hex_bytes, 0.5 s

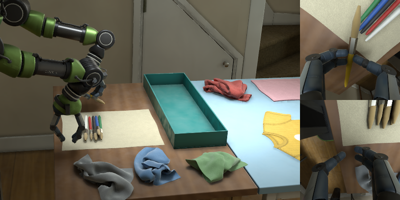R -244 734 1379, 0 100 0, 98 0 18, 21, tips 0 -19 145, 12 18 146, -12 19 147. L -205 730 1698, 1 100 0, -72 1 -69, 9, tips 0 14 128, 12 -12 130, -12 -12 130. Base. Camera 788, 1 39 92, 100 -4 0

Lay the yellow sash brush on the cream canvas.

800800800800800800D63800800800800800800800800800B8DA358407F9805BBEFFF800800800800800800800800800800800800
